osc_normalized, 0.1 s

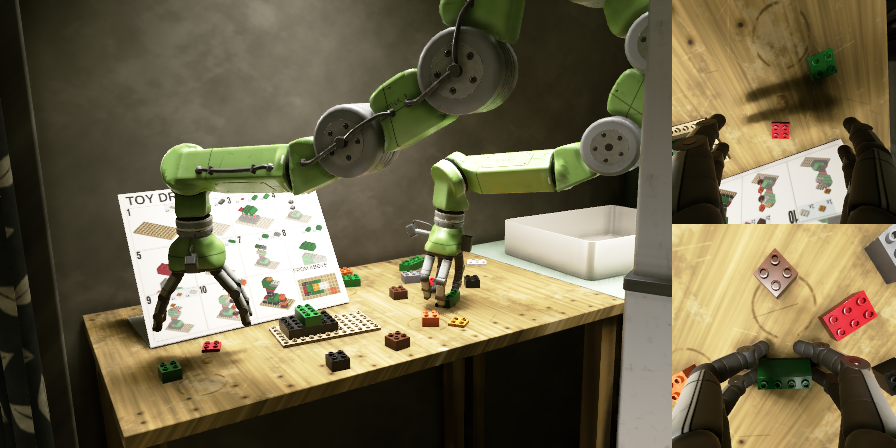R 367 -192 21, 12 2 -99, 14 -99 0, 25, tips 19 -23 144, 18 18 143, -18 37 146, -18 -37 146. L 570 269 72, 5 -5 -100, 73 68 0, 126, tips 18 74 147, 18 -73 146, -18 -74 146, -18 74 146. Base. Camera -233 901 427, 61 -77 -20, -79 -62 -4

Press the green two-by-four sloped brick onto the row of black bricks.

[-0.001, 0.001, 0.003, 0.000, 0.000, 0.000, 0.48, 0.000, -0.117, 0.037, 0.000, 0.187, 0.057, 0.000, 0.178, 0.061, 0.000, -0.178, 0.061, 0.000, 0.000, 0.000, 0.000, 0.000, 0.000, -1.00, 0.000, 0.000, 0.000, 0.000, 0.000, 0.000, 0.000, 0.000, 0.000, 0.000, 0.000, 0.000, 0.000, 0.000, 0.000]
